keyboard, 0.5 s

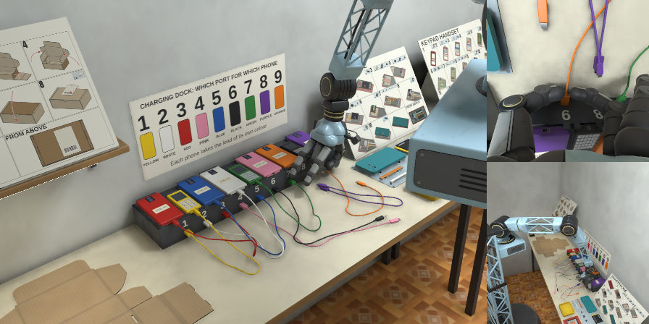R 196 796 1353, -14 99 -4, -74 -13 -66, 7, tips 0 -17 158, 30 121 160, 0 13 160, -30 120 160. Base. Camera 822, -4 48 88, 100 8 0

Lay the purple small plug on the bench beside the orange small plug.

> d13 r51 s20 z11 thumb 0 0 -2 ring 0 1 0
